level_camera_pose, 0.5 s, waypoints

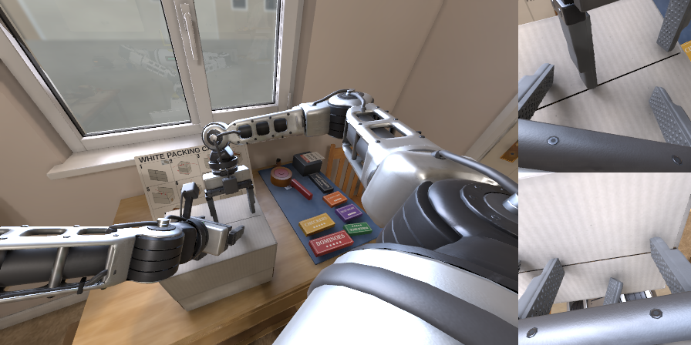R -66 374 299, 14 93 -34, 92 0 38, 90. L -98 374 263, 19 70 69, 96 0 -27, 100. Base. Head -42 38. Camera 603, 0 61 79, 100 0 0
R483593325514593466592500538090 L475593316519570569596500473100 B500500500 E500500

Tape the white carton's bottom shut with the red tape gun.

R488581336479592468591531528090 L475595316519571568596500473100
